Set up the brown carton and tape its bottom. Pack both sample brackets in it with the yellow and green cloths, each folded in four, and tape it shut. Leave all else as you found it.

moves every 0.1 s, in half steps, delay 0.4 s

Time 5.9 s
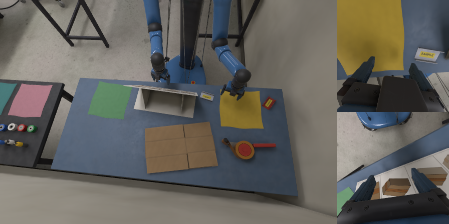C569 R473746397500600500592500462094e465707474 L584746365500600500408500538094e568710440

hold
R500496500 L500496500
R500484500e500486500 L500484500e500486500
R500470500e500470500 L500470500e500470500
R501460502e500460500 L500458500e500460500
R501452502e500458500 L499450503e501458497
R501450502e499458498 L499450503e499458498
R500456500e500460500 L500458500e500460500
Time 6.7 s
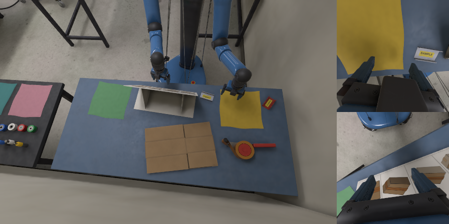C569 R473743396500600500592500462094e465706474 L584743365500600500408500538094e568709440

R500462500e500460500 L500462500e500460500
R500460500e500460500 L500458500e500460500
R500458500e500460500 L500460500e500460500
R500462500e500460500 L500462500e500460500
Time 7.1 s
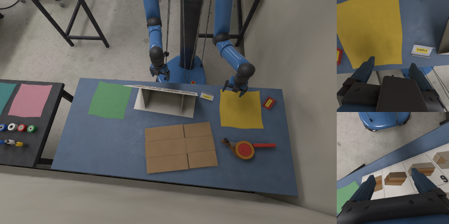C569 R473734397500600500592500462094e465697473 L584734365500600500408500538094e568700439

R498460501e500460500 L500460500e500460500
R498458501e500460500 L500458500e500460500
R500460500e500460500 L500460500e500460500
R500468500e501462502 L500466500e499462503
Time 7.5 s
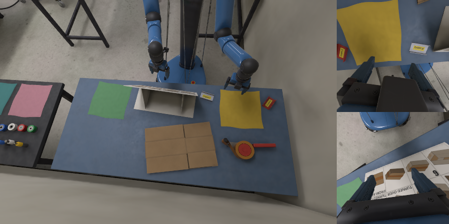C569 R473724397500600500592500462094e465688473 L584724365500600500408500538094e568691439

R501480502e500468504 L500480500e500468504
R501492502
hold
hold
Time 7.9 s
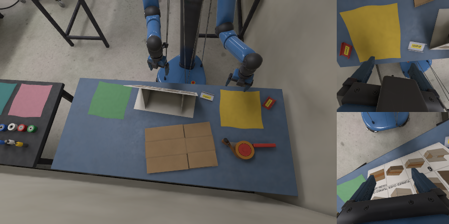C569 R473716397500600500592500462094e465679473 L584716365500600500408500538094e568682439

L500496500
hold
hold
R502496504496498502500
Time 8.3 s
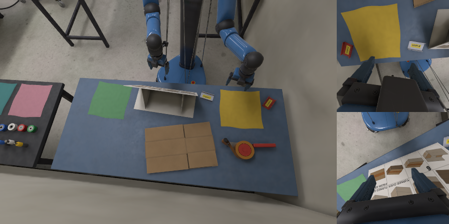C569 R473714397500600500592500462094e465675474 L584714365500600500408500538094e568678440

R501492506492496502500
R503488510487494502500
R504484513484492504500
R506480517480490505500
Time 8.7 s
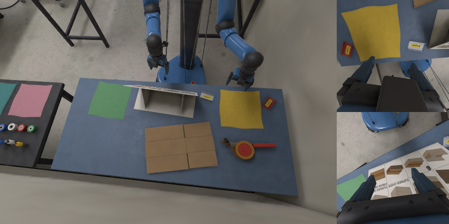C569 R473713397500600500592500462094e465675474 L584713365500600500408500538094e568678440

R507478519478488504500
R507478519476488505500
R509478518476488505500
R509478518478488504500
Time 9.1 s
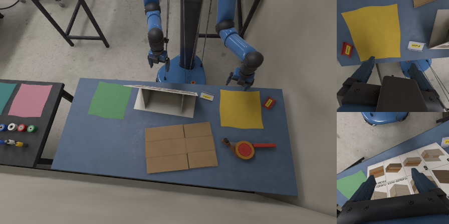C569 R474711399498600491594499466094e465677479 L584714365500600500408500538094e568678440

R507480519478488504500
R507478519476488505500
R509478518478488504500
R505480515480490505500
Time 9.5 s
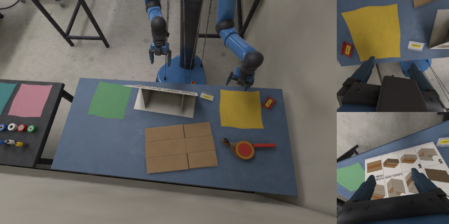C569 R476706403495596473597498475094e465681491 L584713365500600500408500538094e568678440

R506484513484492504500
R504490509487494502500 L500500500
R503494505494496501500
hold
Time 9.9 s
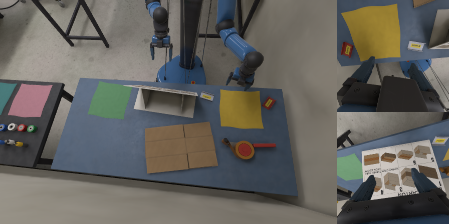C569 R478701407494589454599499486094e464684502 L584713365500600500408500538094e568678440

R501500502500500500500
R500500500
hold
hold
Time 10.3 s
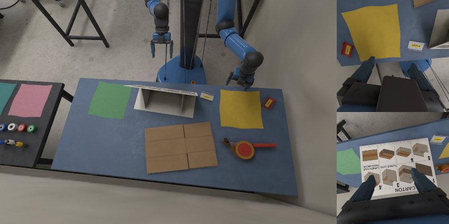C569 R478699409495585447599500490094e463685509 L584713365500600500408500538094e568678440

R502498499500496500500
R506496495502490499496
R510494488503484496500
R513494485503478496492
R513492482504474496500
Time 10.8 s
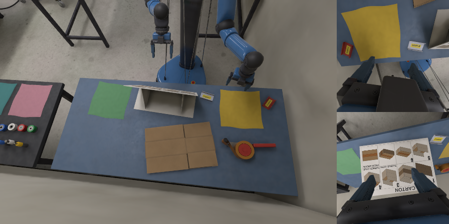C569 R478699409495585447599500490094e463685509 L584714365500600500408500538094e568678440

R518492482504470494487
R517492480504470494500
R516490483504470496496
R518490482504470496500
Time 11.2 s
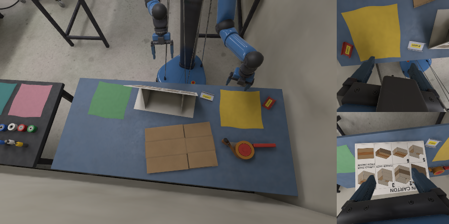C569 R480698406503586449600498502094e463684506 L584714365500600500408500538094e568678440

R517490480505470493496
R516492483505468493500
R516492483504468496496
R516490483504470496500
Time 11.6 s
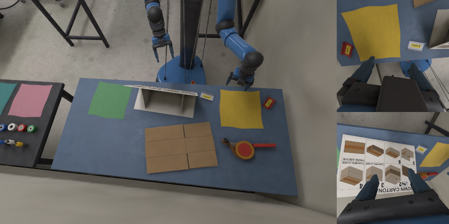C569 R484696402518587454597493525077e463683499 L584714365500600500408500538094e568678440

R516488483504470496495
R516490483504470494500
R516490483505470493496
R514490484506470495500
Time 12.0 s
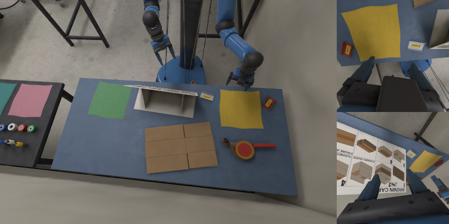C569 R488694398532587463587488547069e463681490 L584714365500600500408500538094e568678440

R514490484504470496496
R516490483504470494500
R514490484504470494497
R512492487504474496500
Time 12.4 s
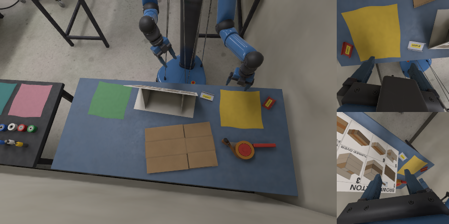C569 R491692394543587475573482566060e462678480 L584714365500600500408500538094e568678440

R511492490503478496500
R507494492502486499500
R503496496502492499500
hold
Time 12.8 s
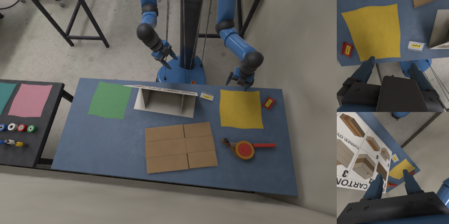C569 R495690390551585489555477580053e462672469 L584714365500600500408500538094e568678440

R500500500
hold
hold
B501499501
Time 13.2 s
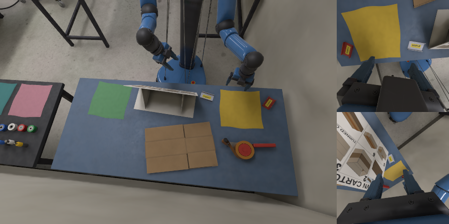C569 R496689388554584498544474586053e462669464 L584714365500600500408500538094e568678440

B504496504
B509489508
B514482514
B520476519
B525472523
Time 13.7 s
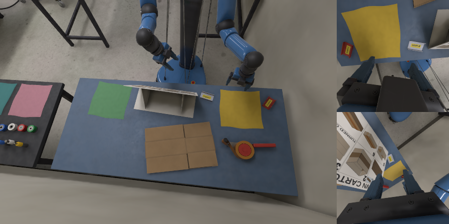C569 R496689388554584498544474586053e462669464 L584714365500600500408500538094e568678440

B528468526
B531465529
B533462531
B533461532
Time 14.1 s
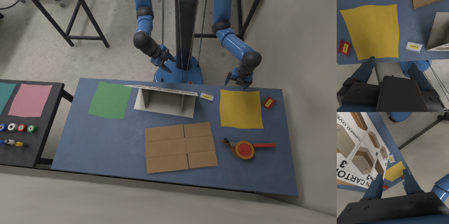C569 R492689384554584500540474588053e455669459 L581713365500600500406500534094e562678439

B533462532
B532464531
B530466529
B527469526
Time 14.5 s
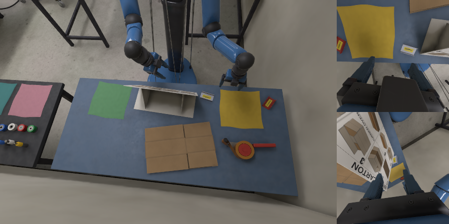C569 R483689374554584505531474591053e441669446 L574714364500600500403500525094e549678436

B524473522
B519478518
B513484513
B507490508
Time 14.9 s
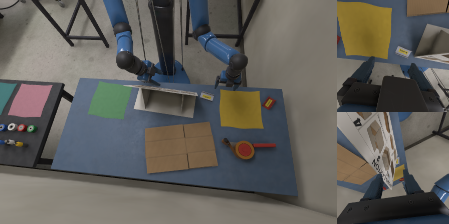C569 R476689364553584511523474594053e427669432 L567713363500600500401500515094e535678432

hold
hold
hold
hold
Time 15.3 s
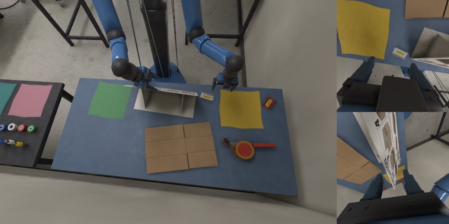C569 R472689358552584513518474595053e419669422 L563714361500600500401500510094e527678429

hold
hold
hold
hold
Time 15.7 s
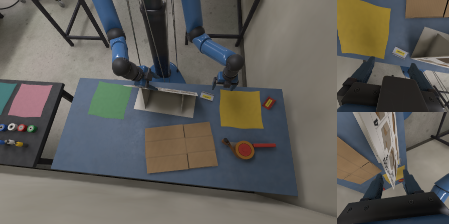C569 R473689359552584513518474595053e419669422 L564713362500600500401500510094e527678429

hold
hold
R502504499504500500497
R500510496508500498495
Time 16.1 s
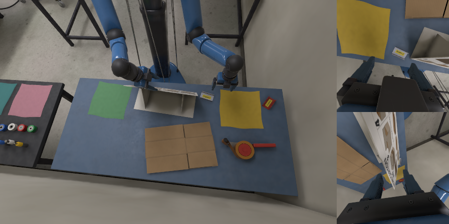C569 R472689358552584513518474595053e419669422 L563714361500600500401500510094e527678429

R497516490513500498500
R498522487518500500500
R500528487521500498500
R503532487523500497500
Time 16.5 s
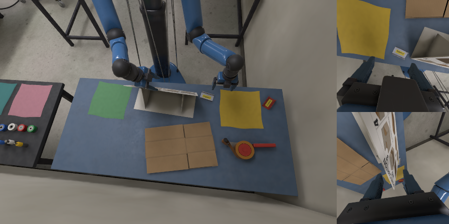C569 R473689359552584514518473595053e419669421 L564713362500600500401500510094e527678429

R505530493520500499500
R510528497513500500500
R513528504506500499492
R514526511502500499491
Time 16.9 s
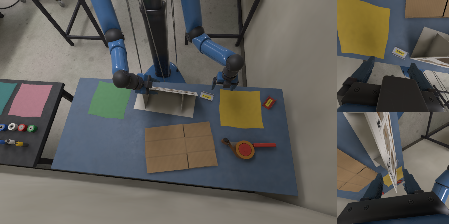C569 R473695356554580527517458589053e419665416 L563713362500600500401500510094e526678429

R515524513
R517524512
R517522512
R514518511
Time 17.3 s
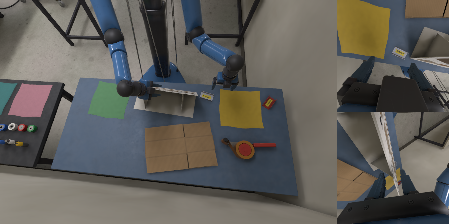C569 R475702356555576535516450585039e420661412 L563714361500600500401500510094e526678429

R510514506
R504508504
hold
hold
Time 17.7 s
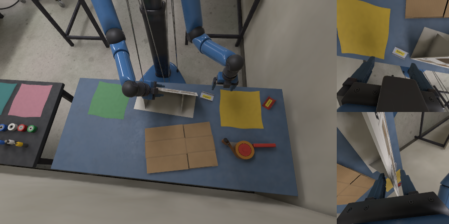C569 R479707358555576535516450585039e421662413 L563714362500600500401500510094e526678429

hold
hold
R500500500500500500461
hold
hold
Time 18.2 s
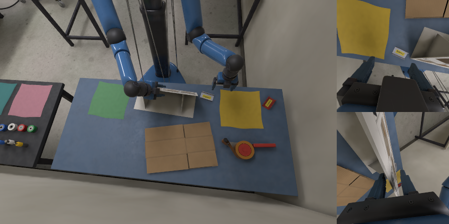C569 R480709359555576535516450585039e422663414 L563713362500600500401500510094e527678429

hold
hold
hold
hold
hold
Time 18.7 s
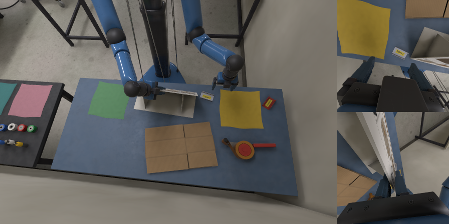C569 R480709359555576535516450585009e422663414 L563714362500600500401500510094e527678429

hold
R500498500
R500496500
R500494500
R501490502
R501488502
R501488502
R498488501
R498488501
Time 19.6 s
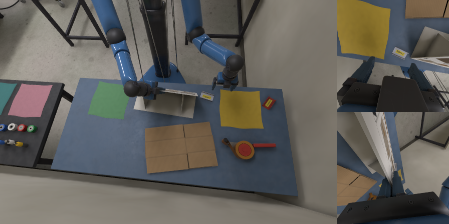C569 R480708359555576534516450585007e422663414 L563714362500600500401500510094e527678429

R500490500
R500492500502500499500
hold
hold
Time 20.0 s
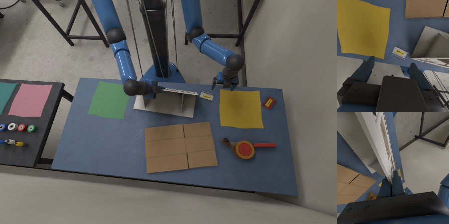C569 R480706359554577534516450585007e422663414 L563714362500600500401500510094e527678429

hold
R499490503
R498482501
R497476499501502502500
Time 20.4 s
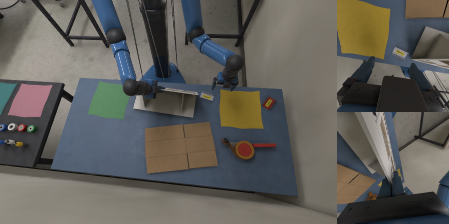C569 R480705359555576535516450585007e422663414 L563714362500600500401500510094e527678429

R493472499500504500500
R486472494502508499500
R477476489502514499500
R467484483500518500500
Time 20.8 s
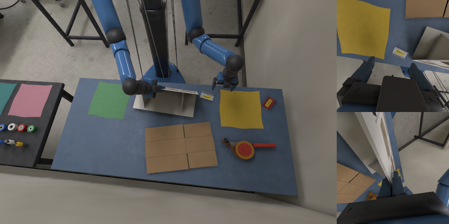C569 R480703359555576535516450585007e422663414 L563714362500600500401500510094e527678429

R460494482500522500500
R456498479502524499500
R456498479502524499500
R458498479500524500500
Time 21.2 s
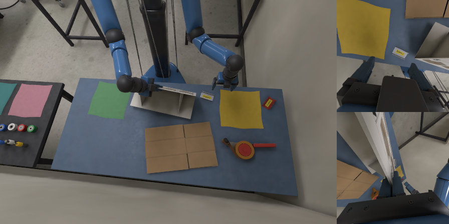C569 R476697357557577530524450583007e420664415 L563714362500600500401500510094e527678429

R458498479500526500500
R458498479502524499500
R457498481502524499500
R457498481500524500500
